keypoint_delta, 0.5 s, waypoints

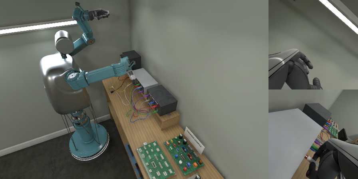R -33 769 1052, 8 99 13, 39 9 -92, 0, tips 18 37 105, 19 57 107, 6 44 63. L -204 198 1045, 67 17 -72, -74 13 -66, 18, tips 17 -24 107, 17 -70 108, 7 -43 74. Base. Camera 1743, -2 62 78, 100 4 0

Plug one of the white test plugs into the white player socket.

R513499507t502516490i504482487m500501499 L500500500t500500500i500500500m500500499 B500500500
